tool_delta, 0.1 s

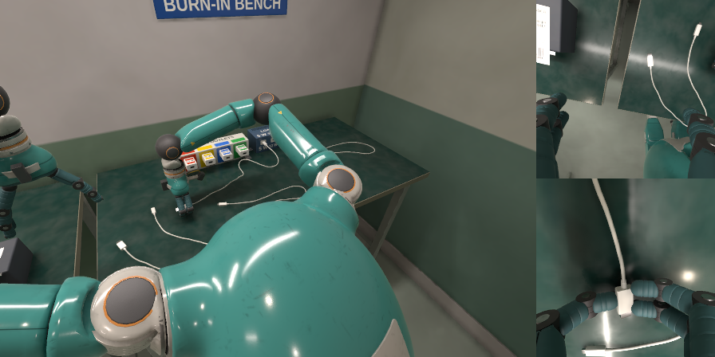R -267 594 587, -1 100 -2, 51 -1 -86, 11, tips 0 -15 128, 12 13 129, -12 13 130. L -429 376 363, 0 100 -1, 79 0 61, 126, tips 0 75 145, 12 -74 147, -12 -74 147. Base. Camera 600, 1 62 79, 100 -2 0

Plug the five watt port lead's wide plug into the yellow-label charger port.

R510496460501501511489t500511493i500490495m500488494 L500500500 B500500500
